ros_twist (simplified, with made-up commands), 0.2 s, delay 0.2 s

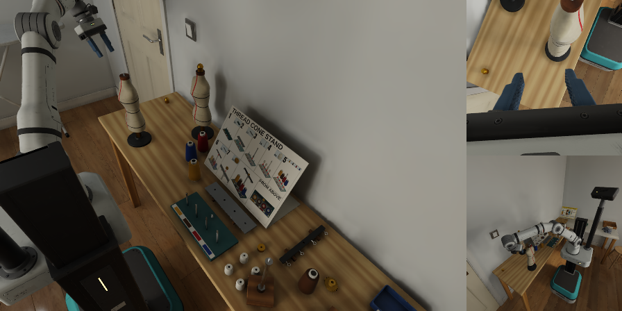R 563 -366 395, -44 -22 -87, -45 89 0, 55. Base. Camera -674 -70 919, 55 -47 -69, -61 -79 5

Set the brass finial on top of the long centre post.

twist: {linear: {x: 0.000, y: 0.000, z: 0.000}, angular: {x: 0.00, y: 0.00, z: 0.00}}
gripper: {position: 0.055}
cmd_vel: {linear: {x: 0.212, y: 0.000}, angular: {z: 0.00}}
